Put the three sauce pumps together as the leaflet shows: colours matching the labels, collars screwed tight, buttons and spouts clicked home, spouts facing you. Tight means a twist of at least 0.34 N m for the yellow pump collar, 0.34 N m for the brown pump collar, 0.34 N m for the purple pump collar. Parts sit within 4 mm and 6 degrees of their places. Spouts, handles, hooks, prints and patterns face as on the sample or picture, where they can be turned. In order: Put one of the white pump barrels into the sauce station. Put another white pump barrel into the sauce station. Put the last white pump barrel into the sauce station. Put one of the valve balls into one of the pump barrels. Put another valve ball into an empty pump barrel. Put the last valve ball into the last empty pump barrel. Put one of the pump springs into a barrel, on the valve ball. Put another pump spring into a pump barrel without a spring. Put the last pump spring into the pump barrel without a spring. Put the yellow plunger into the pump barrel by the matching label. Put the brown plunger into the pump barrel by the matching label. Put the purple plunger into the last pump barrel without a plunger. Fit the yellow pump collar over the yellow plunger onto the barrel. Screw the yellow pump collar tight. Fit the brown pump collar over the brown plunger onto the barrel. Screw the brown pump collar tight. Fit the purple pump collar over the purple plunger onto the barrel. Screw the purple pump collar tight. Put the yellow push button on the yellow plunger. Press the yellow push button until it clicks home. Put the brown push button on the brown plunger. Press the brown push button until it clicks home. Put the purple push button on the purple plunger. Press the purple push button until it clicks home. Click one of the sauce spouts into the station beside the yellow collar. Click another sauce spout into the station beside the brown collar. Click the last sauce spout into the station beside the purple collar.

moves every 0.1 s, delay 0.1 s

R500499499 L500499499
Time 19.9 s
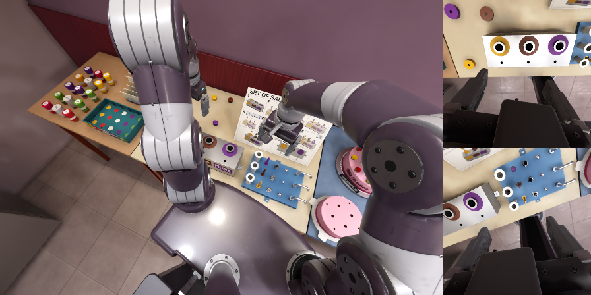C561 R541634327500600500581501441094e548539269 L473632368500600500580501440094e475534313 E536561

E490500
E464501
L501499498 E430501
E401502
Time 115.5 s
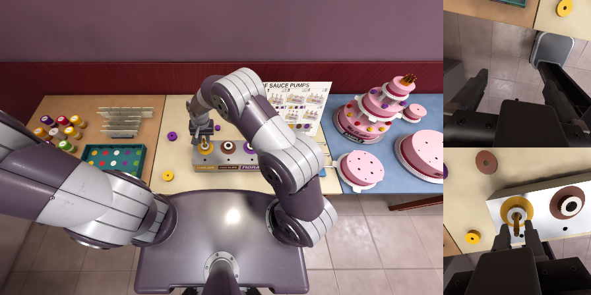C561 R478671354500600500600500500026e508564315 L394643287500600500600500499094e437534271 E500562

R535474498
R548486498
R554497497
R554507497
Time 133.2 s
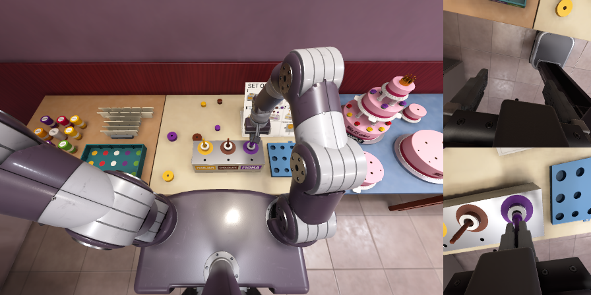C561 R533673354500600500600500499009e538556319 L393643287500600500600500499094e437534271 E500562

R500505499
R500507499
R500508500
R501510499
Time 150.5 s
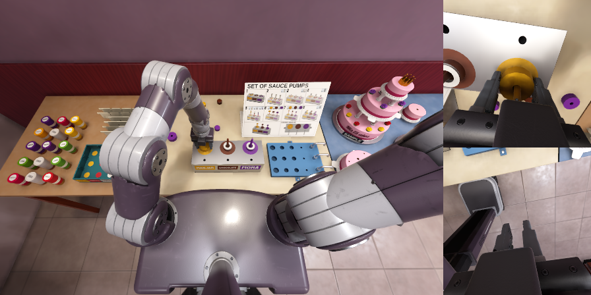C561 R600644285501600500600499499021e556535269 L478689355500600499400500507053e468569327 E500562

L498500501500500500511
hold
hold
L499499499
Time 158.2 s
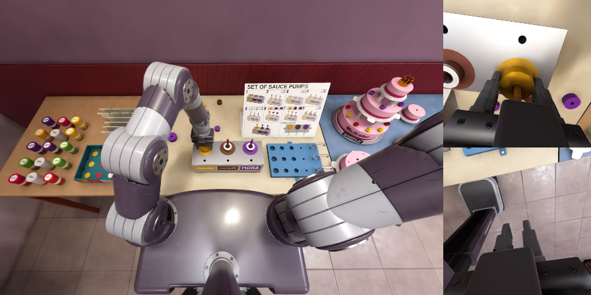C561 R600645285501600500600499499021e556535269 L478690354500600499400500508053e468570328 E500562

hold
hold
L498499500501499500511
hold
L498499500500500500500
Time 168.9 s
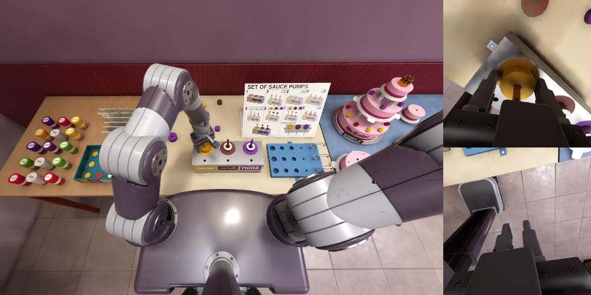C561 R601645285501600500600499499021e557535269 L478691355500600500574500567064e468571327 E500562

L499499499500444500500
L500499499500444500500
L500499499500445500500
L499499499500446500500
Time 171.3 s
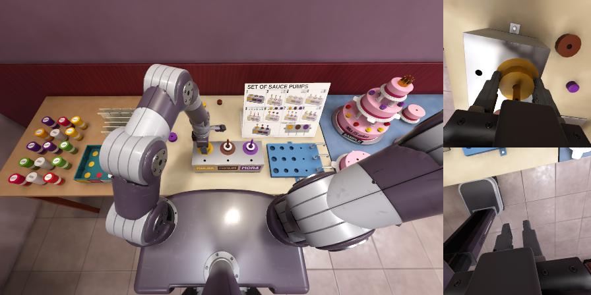C561 R601645285501600500600499499021e557535269 L478691355500600500522500598054e468571327 E500562

L499500499500559500500
L499500499500560500500
L500500498500560500500
L499500498500560500500
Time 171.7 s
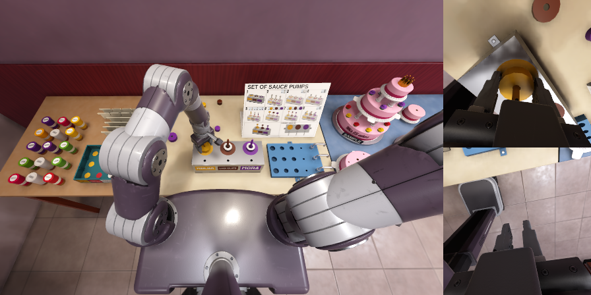C561 R601645284501600500600499499021e557535269 L478691355500600500586500552055e468571327 E500562

L499500498500560500500
L498500498500560500500
L498500498500560500500
L498500498499560500500
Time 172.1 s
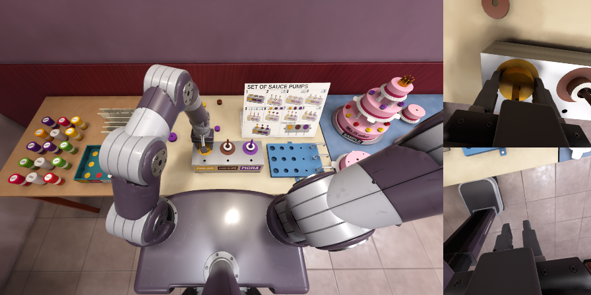C561 R600645285501600500600499499021e556535269 L478692355500600500596500472054e468571327 E500562

L498500499500559500500
L498500499500560499500
L498500499500559499500
L499500500500560499500
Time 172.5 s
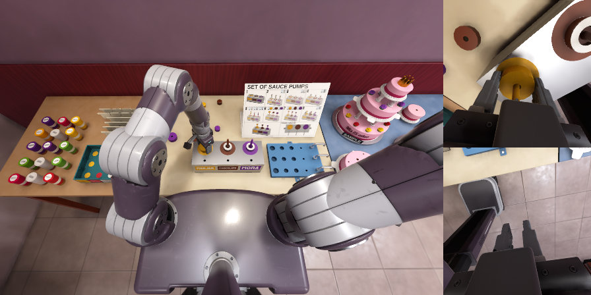C561 R601645285501600500600499499021e557535269 L478692354500600500546500411054e468571327 E500562

L500500500500560499500
L500500500500559500500
L499500499500560500500
L499499499500560500500
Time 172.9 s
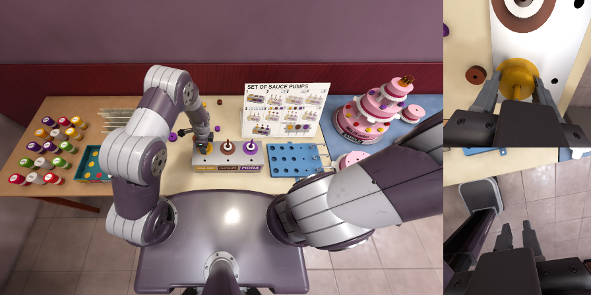C561 R600645285501600500600499499021e557535269 L478692355500600500466500406054e468572327 E500562

L499499499499559499500
L500500498499558500500
L499500498500549500500
L499500498500539500500
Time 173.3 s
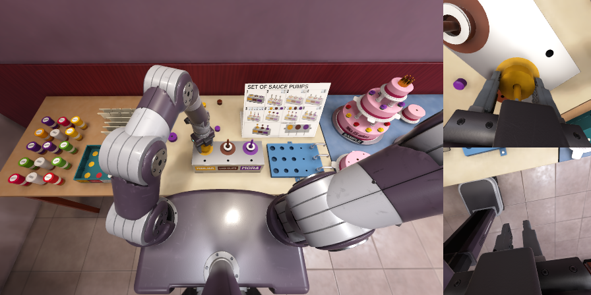C561 R601645285501600500600499499021e557535269 L478692355500600500411500454054e468572327 E500562

L499499498500523500500
L499499498500511500500
hold
hold
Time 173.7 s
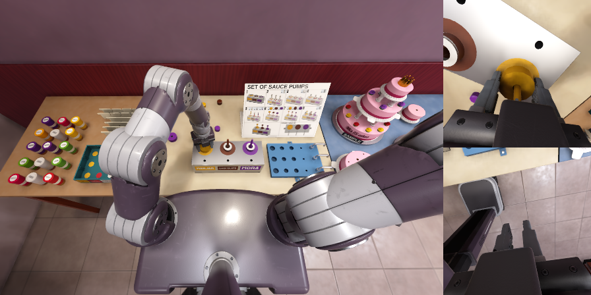C561 R601645285501600500600499499021e557535269 L478692355500600500404500470053e468572327 E500562

L498499499500509500500
L498500499500513500500
L498500498500511500500
hold
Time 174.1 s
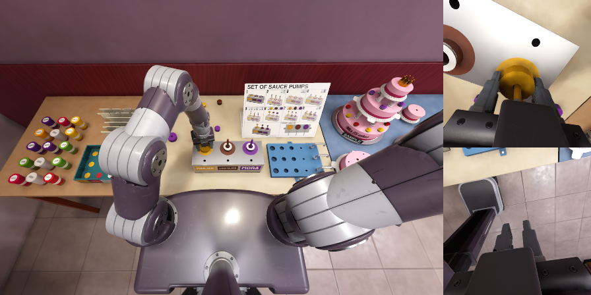C561 R600645285501600500600499499021e557535269 L478692355500600500402500480053e468572327 E500562

hold
L498500498500509500500
L498500498500514500500
hold
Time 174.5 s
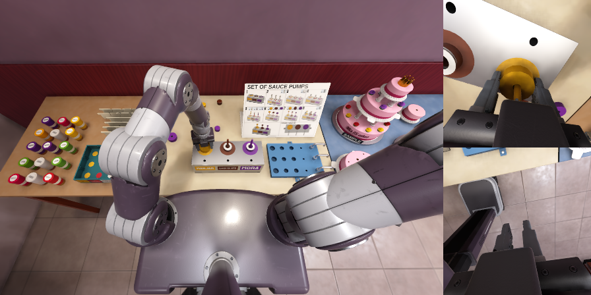C561 R600645285501600500600499499021e557535269 L478692355500600500401500488054e468572327 E500562

L498500498499506500500
hold
L498500498500504500500
hold
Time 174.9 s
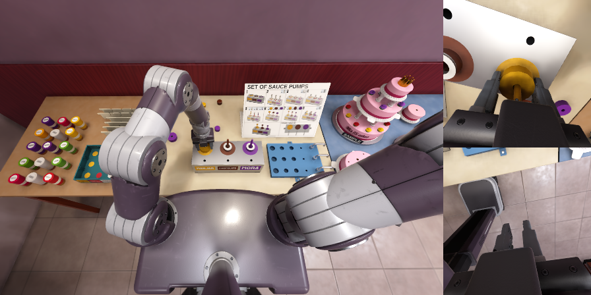C561 R600645285501600500600499499021e557535269 L478692355500600500400500491053e468572327 E500562

hold
L498500498500509500500
L498500498500513500500
L498500498500512500500
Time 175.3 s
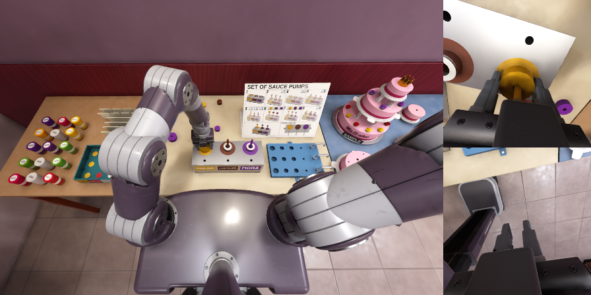C561 R600645285501600500600499499021e556535269 L478692355500600500400500497054e468572327 E500562

hold
L498500499500505500500
hold
L498500499500503500512
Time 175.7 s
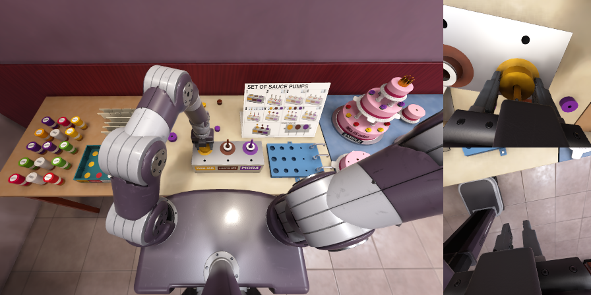C561 R600645285501600500600499499021e556535269 L478692355500600500400500502053e468572327 E500562

hold
hold
hold
L500498499500500500500
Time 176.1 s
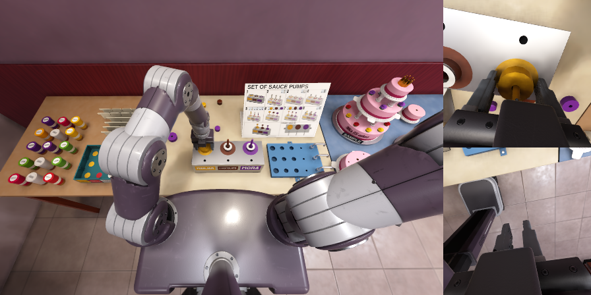C561 R601645285501600500600499499021e557535269 L478692355500600500400500503065e468572327 E500562

L500492499500495500500
L499486499500489500500
L499483500500485500500
L499481500500483500500
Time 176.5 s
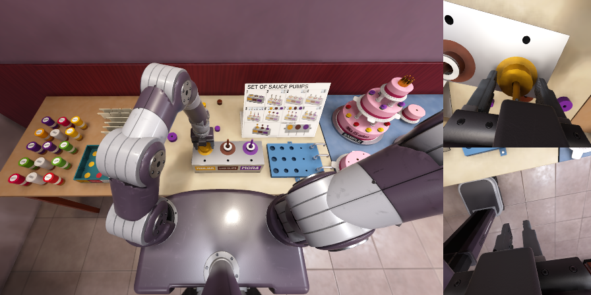C561 R601645285501600500600499499021e557535269 L478687355500600500400500490065e468568325 E500562

L499480499500483500500
L499480499500483500500
L500481500500483500500
L500481499499484500500
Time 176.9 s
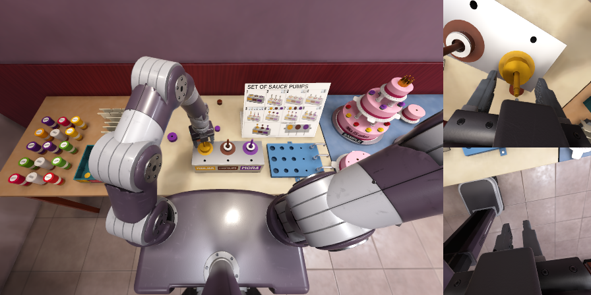C561 R601645285501600500600499499021e557535269 L478679355500600500406500465065e466562321 E500562

L500481500500484500500
L499481500500483500500
L499483499499485500500
L499485499500487500500
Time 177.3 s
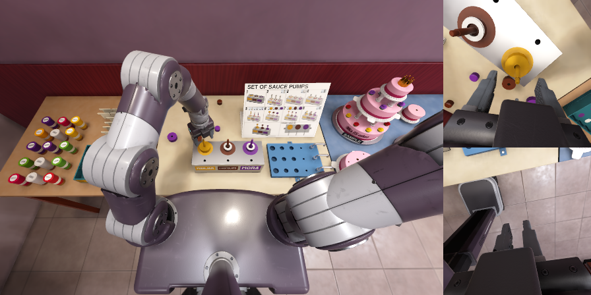C561 R601645285501600500600499499021e557535269 L478672355501600500417500445065e465557318 E500562

L499491499500492500500
hold
hold
hold
Re494506498 L497503504500493500508e499507500
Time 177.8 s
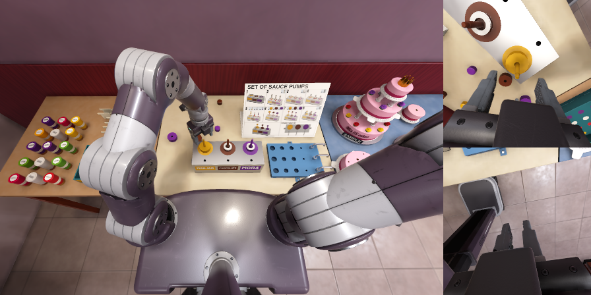C561 R601645285501600500600499499021e557535269 L478669355501600500421500439065e465556317 E500562

L495506508500486500500
L493508510500482500500
L493508512500481500500
L493509512500481501500
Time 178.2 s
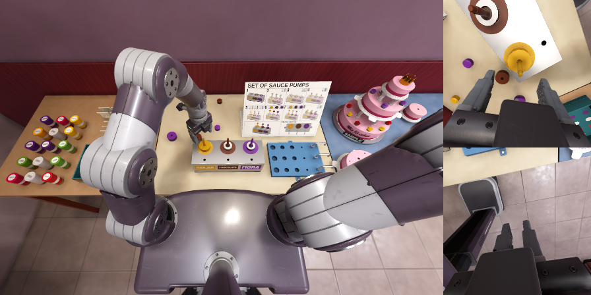C561 R601643285501600500600499499021e555535269 L476670358500600500435500424073e464558320 E500562

L493509511500480501500
L493508511500480500500
L493508511501481500500
L493509511501481500500
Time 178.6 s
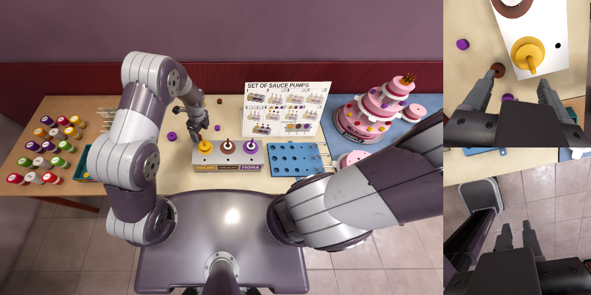C561 R601643285501600500600499499021e555535269 L473674364500600499460499409073e463562324 E500562

L493509511500481500500
L493509511500480500500
L493508511500480500500
L494508511501480500500
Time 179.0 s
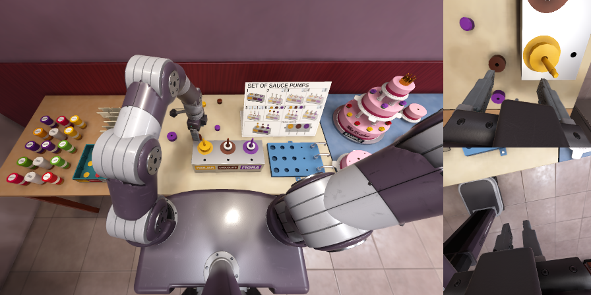C561 R601643285501600500600499499021e555535269 L471678369500600499487499401073e461567328 E500562

L494509510501481500500
L494509510500481500500
L494509510500481500500
L494510508500480500500
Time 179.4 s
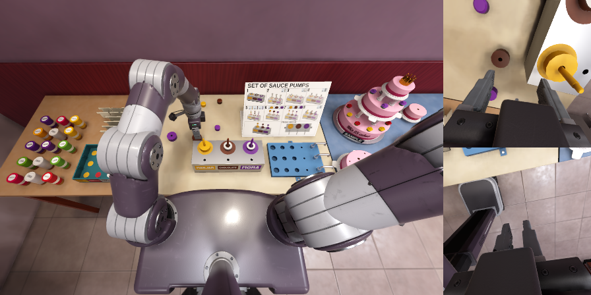C561 R601643285501600500600499499021e555535269 L469682374500600499516499401073e460572331 E500562

L495510507501481500500
L495510508501481500500
L495510507500481500500
L495510506500480500500
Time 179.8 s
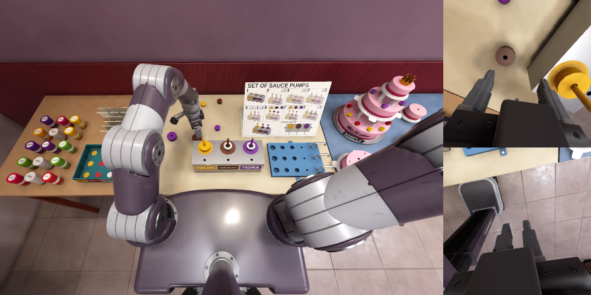C561 R601643285501600500600499499021e555535269 L467687377500600500543500410073e459577334 E500562

L496510506501480500500
L496511506501481500500
L497512505500481500500
L497513504500481500500
